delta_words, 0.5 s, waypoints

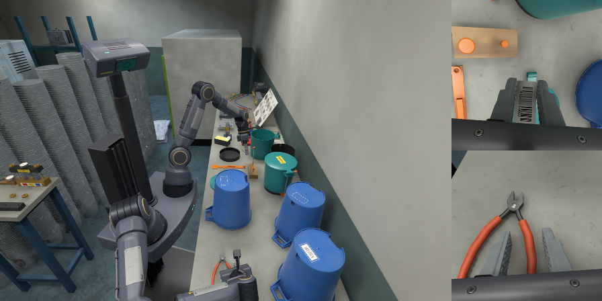R 19 879 494, -21 69 70, 96 1 28, 36. L 131 727 1123, 17 92 -35, -9 -34 -94, 23. Base. Camera 908, 0 54 84, 100 0 0

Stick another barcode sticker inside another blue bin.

R right 0 L right 49 up 45 near 196 tipnear 9 cw 25 tipright 8 close 6 B500500500
